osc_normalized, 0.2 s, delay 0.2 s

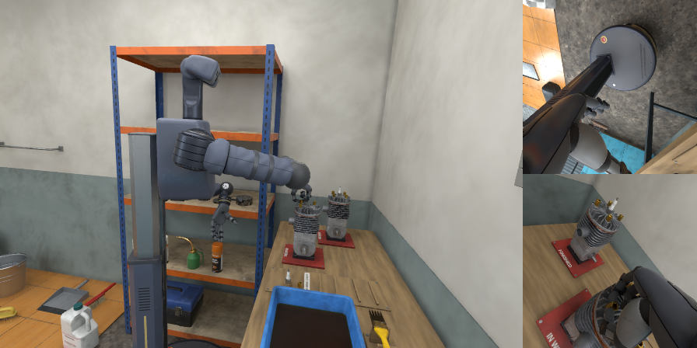R 544 140 254, 0 1 -100, 100 6 0, 3, tips 17 34 106, 18 59 108, 6 45 64, -10 42 57, -22 41 52. L 199 151 119, 26 -88 -40, 57 -20 80, 96, tips 15 12 123, 21 -106 124, 4 -106 125, -13 -107 122, -28 -104 102. Base. Camera 115 -969 602, 20 96 -18, 98 -19 5

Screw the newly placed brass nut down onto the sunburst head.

[0.000, 0.000, 0.000, 0.000, 0.000, 0.000, 0.82, -0.001, -0.016, 0.006, 0.000, 0.021, 0.001, 0.000, 0.000, 0.000, 0.000, 0.000, 0.000, 0.000, 0.000, 0.000, 0.000, 0.000, 0.000, 0.000, 0.000, 0.000, -1.00, 0.000, 0.000, 0.000, 0.000, 0.000, 0.000, 0.000, 0.000, 0.000, 0.000, 0.000, 0.000, 0.000, 0.000, 0.000, 0.000, 0.000, 0.000]
